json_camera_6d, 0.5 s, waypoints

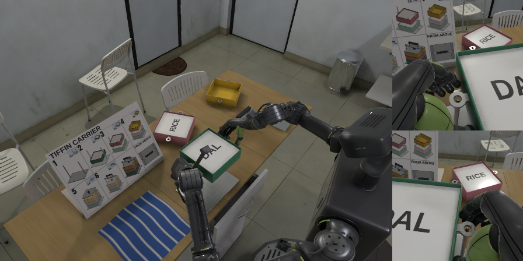R 119 48 1169, -44 84 33, -60 -54 59, 55, tips -2 17 121, 13 89 124, 2 83 125, -12 85 122, -27 87 109. L -11 143 1084, 40 26 88, 77 41 -48, 60, tips 14 -10 124, 20 -86 125, 4 -84 125, -12 -85 122, -27 -87 109. Base. Camera 1058, 1 -72 -69
{"right": {"position": [0.119, 0.048, 1.169], "rotation": [-0.671, -0.063, -0.739, -0.599, -0.543, 0.589], "gripper": 0.055, "thumb": [-0.002, 0.017, 0.121], "index": [0.013, 0.089, 0.124], "middle": [0.002, 0.083, 0.125], "ring": [-0.012, 0.085, 0.122], "little": [-0.027, 0.087, 0.109]}, "left": {"position": [-0.011, 0.143, 1.084], "rotation": [0.490, -0.871, 0.036, 0.773, 0.415, -0.481], "gripper": 0.060, "thumb": [0.014, -0.010, 0.124], "index": [0.020, -0.086, 0.125], "middle": [0.004, -0.084, 0.125], "ring": [-0.012, -0.085, 0.122], "little": [-0.027, -0.087, 0.109]}, "base": [0.000, 0.000, 0.000]}

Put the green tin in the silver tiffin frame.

{"right": {"position": [0.111, 0.062, 1.166], "rotation": [-0.638, -0.071, -0.767, -0.629, -0.527, 0.572], "gripper": 0.058, "thumb": [0.015, 0.011, 0.124], "index": [0.021, 0.083, 0.125], "middle": [0.004, 0.084, 0.125], "ring": [-0.012, 0.085, 0.122], "little": [-0.027, 0.087, 0.109]}, "left": {"position": [0.007, 0.139, 1.096], "rotation": [0.512, -0.859, -0.004, 0.740, 0.443, -0.506], "gripper": 0.045, "thumb": [0.027, -0.011, 0.124], "index": [0.028, -0.072, 0.125], "middle": [0.004, -0.084, 0.125], "ring": [-0.012, -0.084, 0.122], "little": [-0.027, -0.086, 0.109]}, "base": [0.000, 0.000, 0.000]}
